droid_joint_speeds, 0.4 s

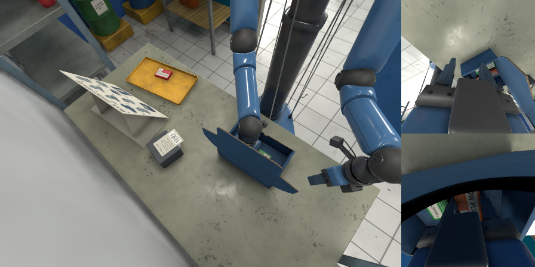R joints -34 24 59 0 -83 38, 491 60 18, 0 0 -100, -8 -100 0, 52. L joints 21 16 98 13 -115 29, 501 326 165, 4 -21 -98, 69 -70 17, 56. Torso joints 816. Base. Camera 779 145 820, -29 -33 -90, -56 82 -13

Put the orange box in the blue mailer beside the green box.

[0.00, 0.01, -0.02, 0.00, 0.00, 0.00, 0.40, 0.00, 0.00, 0.00, 0.00, 0.00, 0.00, 0.40, 0.000, 0.000, 0.000, 0.000]
